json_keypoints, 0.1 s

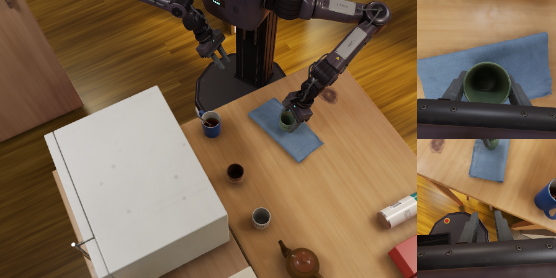R 283 80 891, 2 60 -80, 100 -4 0, 26. L 328 389 778, 32 -22 -92, -56 -83 0, 63. Camera 1174 689 2353, -36 -29 -89, -54 84 -6
{"right": {"points": [280.5, 8.1, 987.2, 259.7, 80.9, 891.3, 306.1, 79.2, 891.2]}, "left": {"points": [289.4, 415.5, 888.5, 305.0, 355.0, 778.0, 351.6, 423.3, 778.1]}}

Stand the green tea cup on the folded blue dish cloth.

{"right": {"points": [280.4, 8.0, 987.3, 259.6, 80.8, 891.4, 306.1, 79.1, 891.3]}, "left": {"points": [289.8, 415.8, 880.5, 307.9, 358.6, 770.0, 350.0, 420.5, 770.3]}}
